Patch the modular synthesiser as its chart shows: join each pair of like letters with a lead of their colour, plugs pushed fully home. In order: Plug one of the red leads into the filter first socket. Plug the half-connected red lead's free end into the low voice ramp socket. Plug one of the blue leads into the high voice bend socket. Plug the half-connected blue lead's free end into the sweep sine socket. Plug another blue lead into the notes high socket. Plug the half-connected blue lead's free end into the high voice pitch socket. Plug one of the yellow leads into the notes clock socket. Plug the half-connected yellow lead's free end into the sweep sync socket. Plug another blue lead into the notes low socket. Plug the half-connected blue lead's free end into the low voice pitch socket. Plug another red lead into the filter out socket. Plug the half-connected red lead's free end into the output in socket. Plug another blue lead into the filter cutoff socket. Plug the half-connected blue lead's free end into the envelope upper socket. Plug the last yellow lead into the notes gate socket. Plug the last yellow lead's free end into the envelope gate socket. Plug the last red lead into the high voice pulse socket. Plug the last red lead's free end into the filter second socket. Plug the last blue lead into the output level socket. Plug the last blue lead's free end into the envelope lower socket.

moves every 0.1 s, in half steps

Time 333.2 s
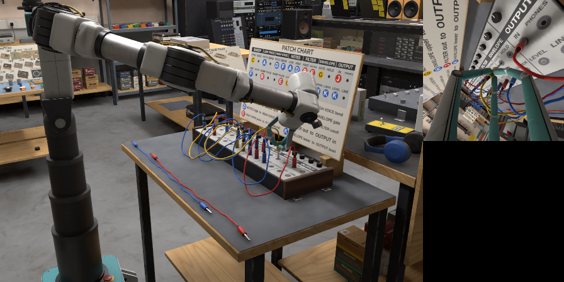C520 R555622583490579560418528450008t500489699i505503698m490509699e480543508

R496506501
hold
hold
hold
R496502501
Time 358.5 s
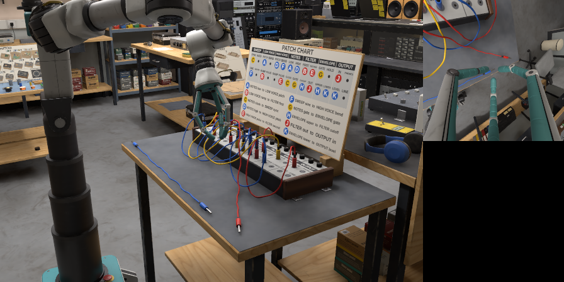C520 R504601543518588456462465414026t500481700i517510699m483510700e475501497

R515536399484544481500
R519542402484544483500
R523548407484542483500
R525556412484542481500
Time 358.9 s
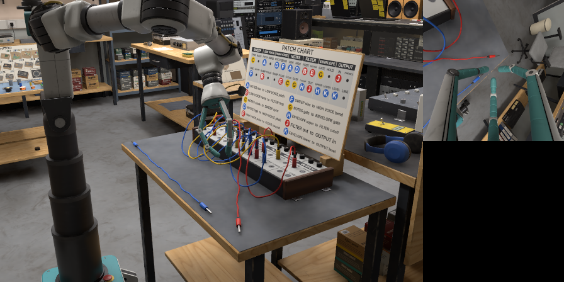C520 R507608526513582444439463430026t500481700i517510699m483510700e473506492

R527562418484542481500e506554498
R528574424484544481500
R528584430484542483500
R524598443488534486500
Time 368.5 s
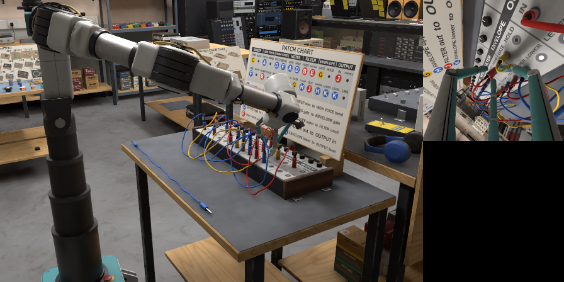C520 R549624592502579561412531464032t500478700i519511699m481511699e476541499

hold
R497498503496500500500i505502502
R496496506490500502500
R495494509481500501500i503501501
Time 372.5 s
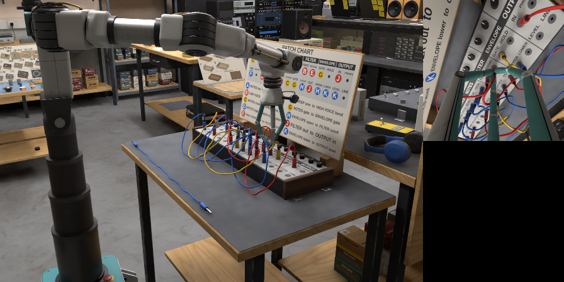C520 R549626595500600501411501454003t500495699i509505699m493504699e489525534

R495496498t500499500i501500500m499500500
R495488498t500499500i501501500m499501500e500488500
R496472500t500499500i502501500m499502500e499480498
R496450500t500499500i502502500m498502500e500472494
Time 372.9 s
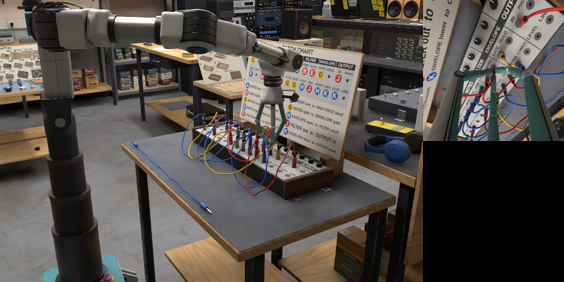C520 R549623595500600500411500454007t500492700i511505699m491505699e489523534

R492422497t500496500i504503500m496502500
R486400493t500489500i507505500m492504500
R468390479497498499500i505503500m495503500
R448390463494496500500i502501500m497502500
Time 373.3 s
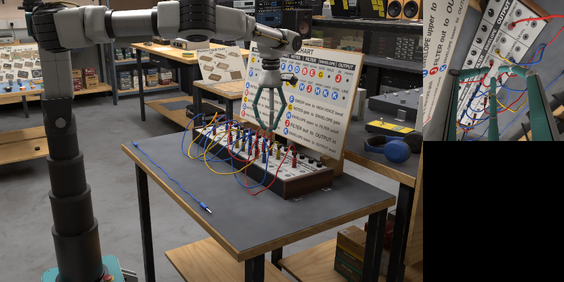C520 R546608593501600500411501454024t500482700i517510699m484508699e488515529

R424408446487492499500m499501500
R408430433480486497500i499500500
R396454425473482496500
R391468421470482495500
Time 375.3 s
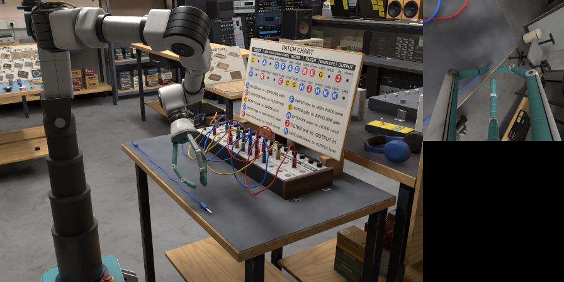C520 R488633532530573439439466429025t500481700i516509699m484509699e483521510

R497554499e495552493
hold
hold
R498498501500500500500
hold
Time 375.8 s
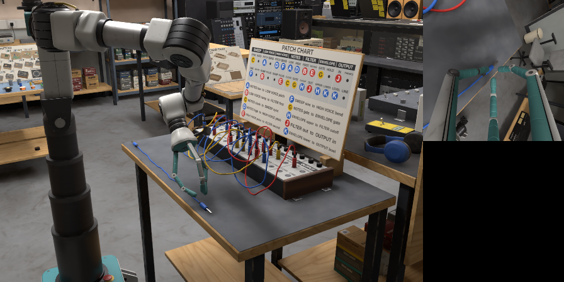C520 R488639531531573439439466428025t500481700i516509699m484509699e483528510

hold
R501516491500498500500
R504536483500496500500
R505550481e490536485
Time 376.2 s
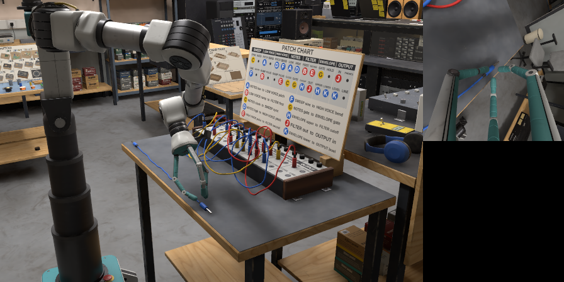C520 R489642530531573439440466428025t500481700i516509699m484509699e483529509

R506550487e488542481
R501534493e489534483
Re492518486
Rt500502500i498499500m501499500
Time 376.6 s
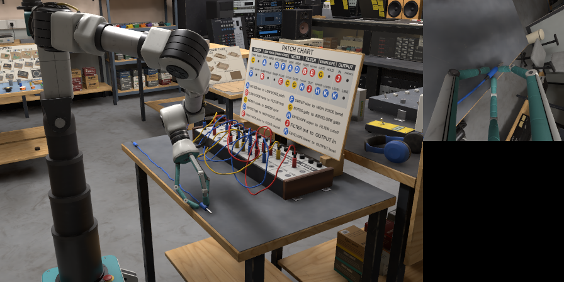C520 R490647528532573440440466427023t500484699i516509699m484510699e481534508

Rt500503500i496498500m503498500
Rt500503501
Rt500503501i496498500m502497501
Rt500497501i496498500m498500501
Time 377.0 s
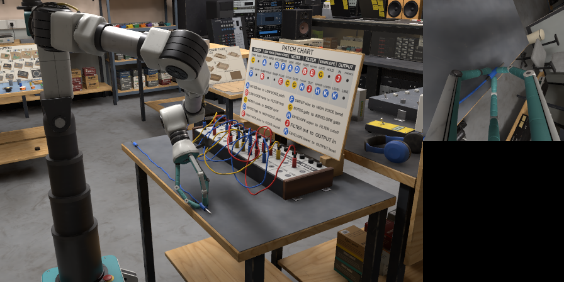C520 R490647529532573440440466427015t500488699i512507699m488509699e481535507

Ri496498500
Ri496498500
Rt500499501i500499500m500498500
Rt500503499i495497498m504496498
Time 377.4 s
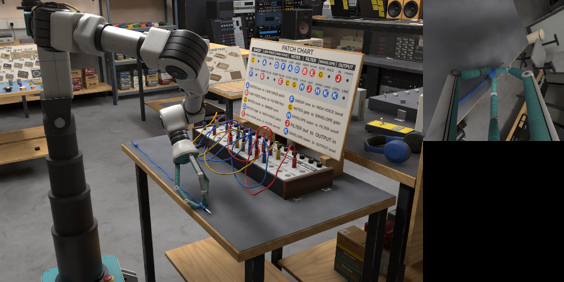C520 R490647528532573440440466427014t500487699i510506700m487509699e481535507

hold
Rm504496499
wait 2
R498498501t500505499i492496497m506496498
R498494501i491496497m507495498
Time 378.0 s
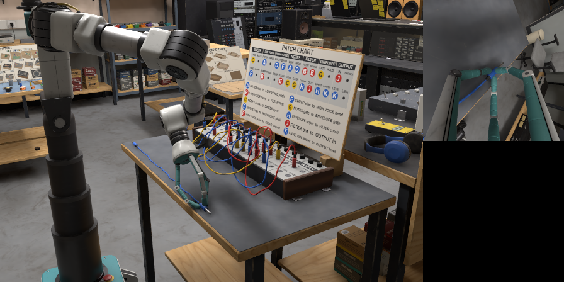C520 R490647528532573440440466427012t500488698i510505699m488508699e481535507

R498488501
R499482503m507495497
R503468512i497498499m506496498
R508452525502500499500t500504499i501500500m505496498
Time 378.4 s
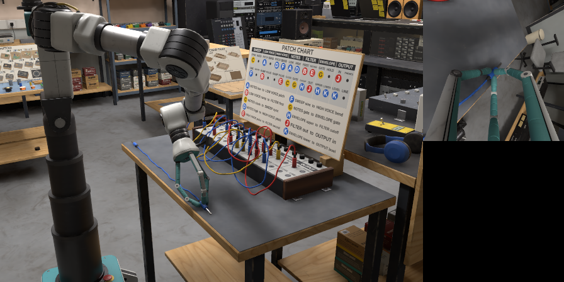C520 R490645529531573440440466427009t500488699i506504698m489508699e481533507

R517430536508500503500m504496498
R524414544518502508500
R531404544529504512500i499499500
R532402541536504515500
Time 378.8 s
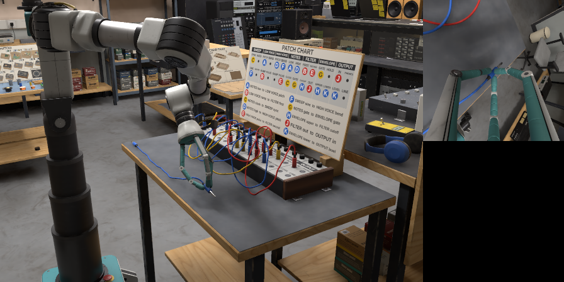C520 R494633535528579446441470425010t500488699i507504698m489508699e479525501

R535404538539504517500
R537404537542504518500i500499500m504494498
R541406533542506518500
R544406530544506519500e441470424
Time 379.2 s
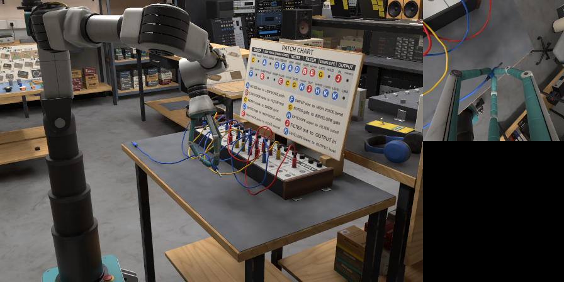C520 R499618543518592466441482421010t500488699i507504698m489508699e471517487

R550408523544506519500
R555410519544504519500
R562414509544504517500
R568422503544506517500
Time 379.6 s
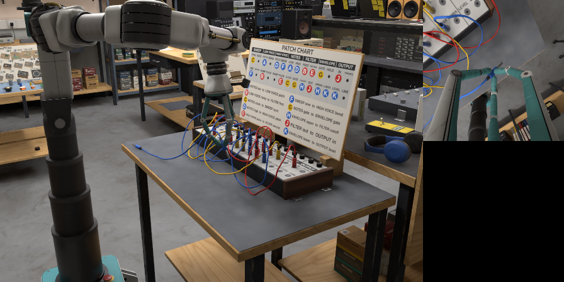C520 R508604547507599489440495420010t500488699i507504698m489508699e463514478

R578432495544506517500
R587442491544506519500
R596456492544506517500
R598468497544506517500
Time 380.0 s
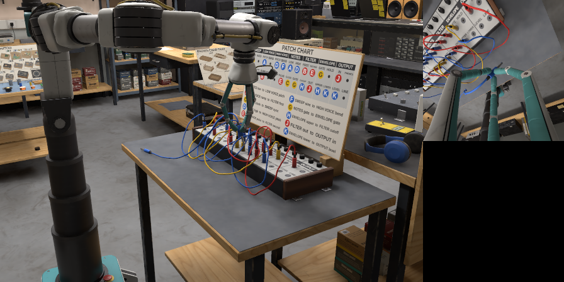C520 R521595548495599515437508423010t500488699i507504698m489508699e461516475

R600478507544506517500t500506498i499499500m505493497
R599490516544506517500t500507497i498499500m506492497e548522550
R596506524543506515500e553532563
R591522528543506515500e556544574
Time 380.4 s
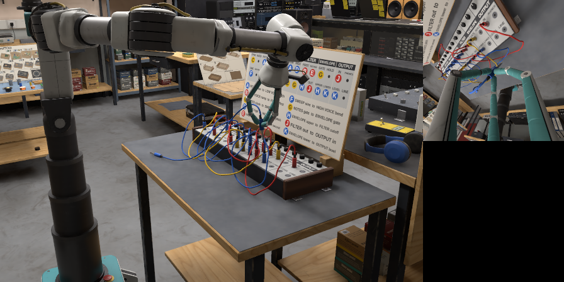C520 R538592551486591539433520428009t500488698i507504698m489507699e468519483

R580548528540506514500
R569574526535506512500
R548596522525504507500
R528606515
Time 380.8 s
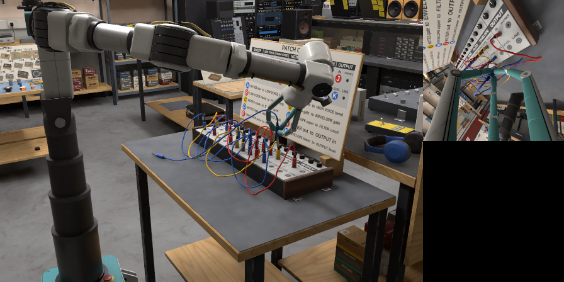C520 R550602557479580557429528435009t500488698i506504698m489508699e477530497

R510598509
R500580504t500505499i500499500m505493497
R496550501t500503499i501500500m504494498
Ri497498499m505496499
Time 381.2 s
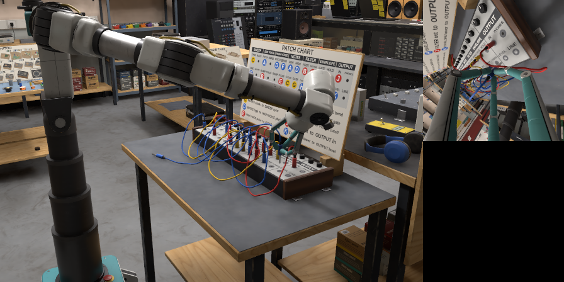C520 R552617558479578559429529436010t500488699i507504698m489507699e479539504

Rt500504499
Rm505496498
hold
hold
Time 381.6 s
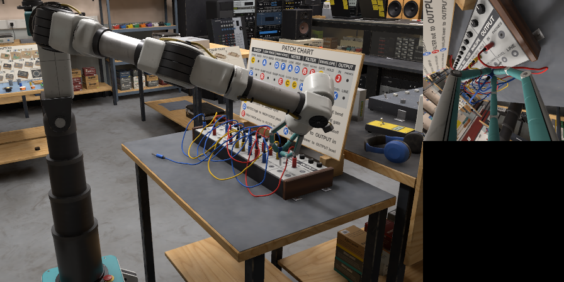C520 R552618558480578559429530436009t500488699i506503698m489508699e479540504

hold
R494496502
R493496503
hold
hold
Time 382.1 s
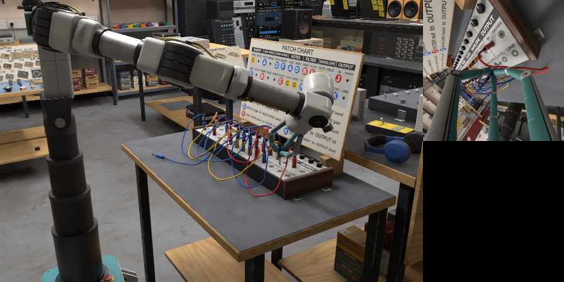C520 R552618558480578559429529436009t500488699i506503698m489508699e479539504

hold
R496508500
R496518500
R496522500
R496518500
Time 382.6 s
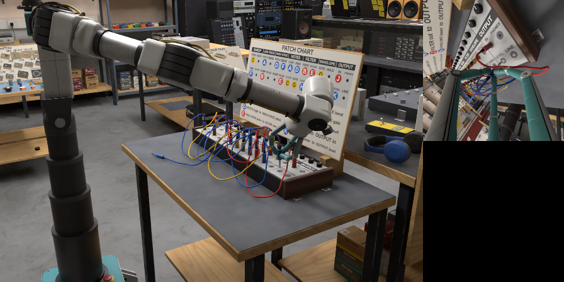C520 R552621558480578559429530436009t500488699i506503698m489508699e479541505

R494516500
R494512500
R494506502
hold
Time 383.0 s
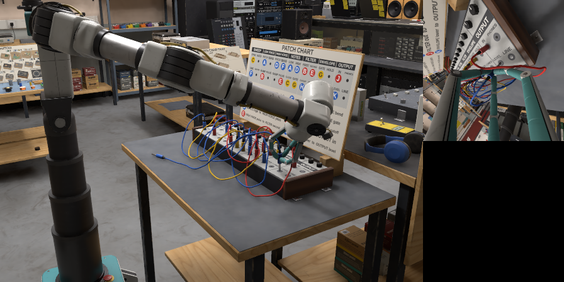C520 R552623557480578559429530436009t500488699i506503698m489508699e479543506

R494498502
hold
hold
R494502502
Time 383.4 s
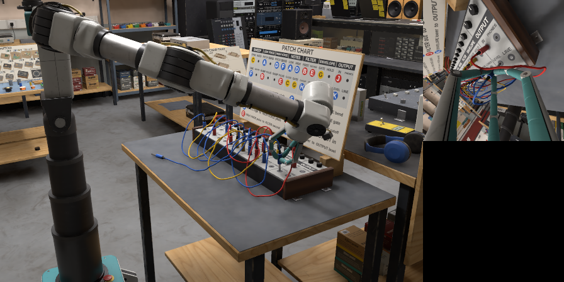C520 R552624557480578559429530436009t500488699i506503698m489508699e479543506

R494506502
Rt500501500i501501500m502498499
R494502502t500495501i508505501m496501500
Rt500491500i512507501m493503500
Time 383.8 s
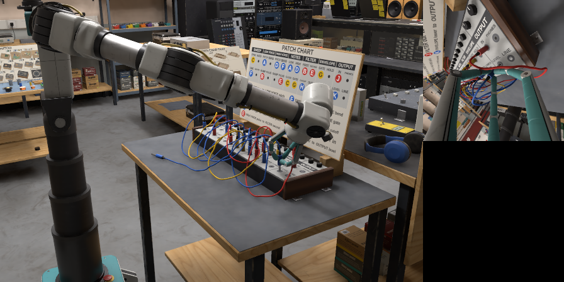C520 R552625557480578559429530436012t500486699i508505698m488508699e479544507

Rt500491500i511506501m492503500
Rt500495500m495502500
hold
hold
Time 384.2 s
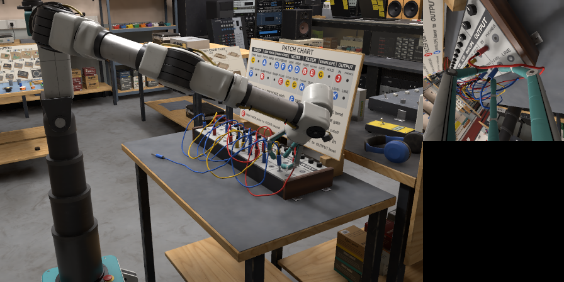C520 R552625557480578559429530436031t500478699i519511699m481511699e479544507

hold
R494494502495500498500
R493494503490500496500
R492492507482500492500
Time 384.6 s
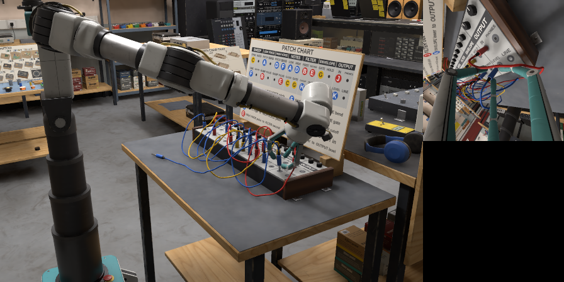C520 R552625557481580557429529436031t500478699i519511699m481511699e479542506

R491490510473500492500
R490486513466500490500
R491484515462500487500
R489480515460500486500
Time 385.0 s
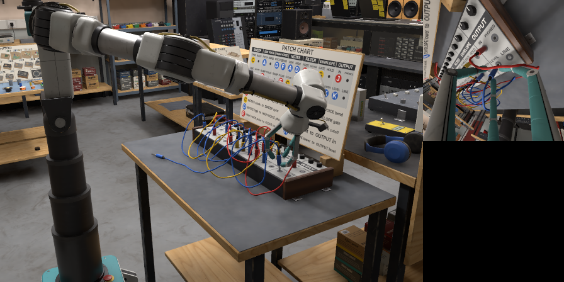C520 R551624558485589542430521431031t500478699i519511699m481511699e479535502

R491476515459500484500
R492472516460500486500e513440516
R492472516460500486500e517444526
R491472515462500487500
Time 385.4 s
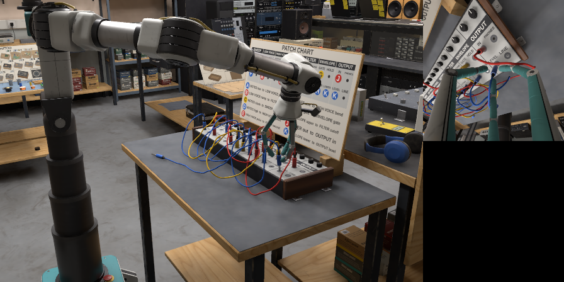C520 R551621559493598521432510428031t500478699i519511699m481511699e480524503

R492474512465500488500t500502500i497499500m502499500
R493480509472500490500t500503499i496498499m503498499
R495484509478500494500t500507498i491495497m508495498
R495490504486500497500t500500501i499500500m500500501
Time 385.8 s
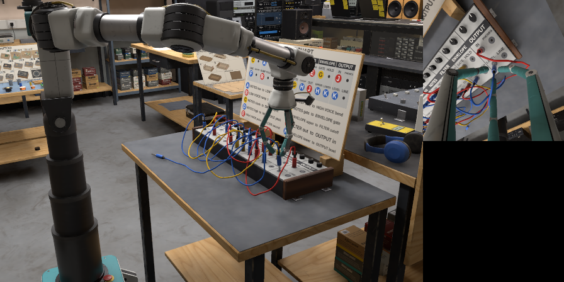C520 R551619559499600505432503427026t500480699i516509699m483510699e482518507

Rt500503499i496498499m503498499
Rt500498501i504502502m497502501
hold
hold
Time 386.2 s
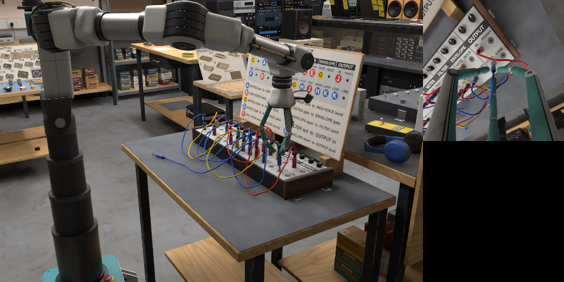C520 R551618559499600500432500427023t500481699i515509699m484509699e482517508

R496496501
Ri499500500
Rt500504500i496497500m503498500
R494496502
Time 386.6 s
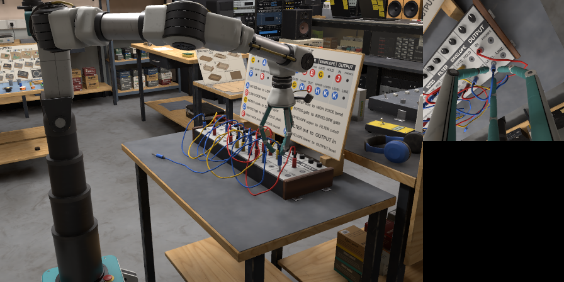C520 R551618560499600500432500427023t500482699i515509700m484509699e482517508

Rt500504500i496497500m503498500
Rt500504500i495498500m503498500
R499496503499500498500t500504500i495498500m503498500
R504496500t500504500i495498500m503498500
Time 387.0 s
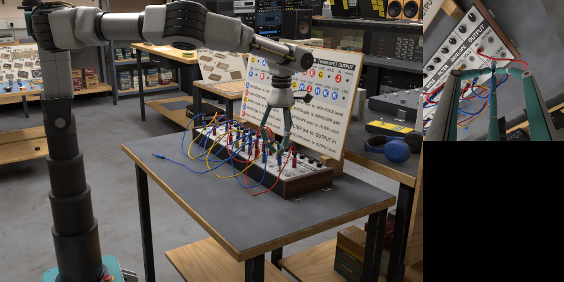C520 R550618560500600500432500427011t500488699i509505700m489507699e482517508

R504504500t500504500i496497500m503498500
R502516499t500504500i496497500m503498500
R498528501t500504500i496497500m503498500
R496534501t500501500i498499499m501500500
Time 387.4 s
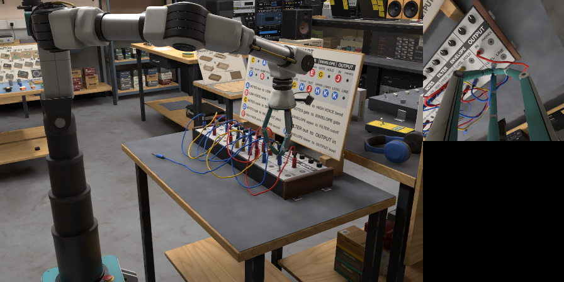C520 R551619560500600500432500427004t500491700i505503700m491505699e483518509

R496536501t500505498i493496497m507496498
R496544500t500508497i490495496m510494496
R495546498
R495546498i490495498
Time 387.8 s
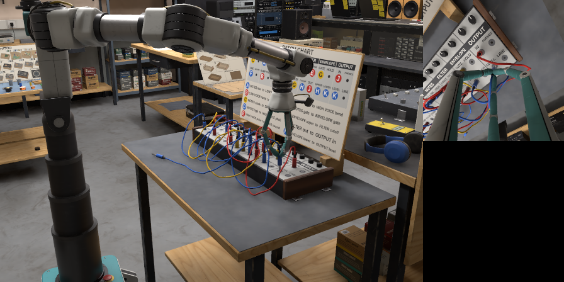C520 R552621560501600501432501427003t500492699i505502698m491506699e483520510

hold
hold
R492542497
R490532497
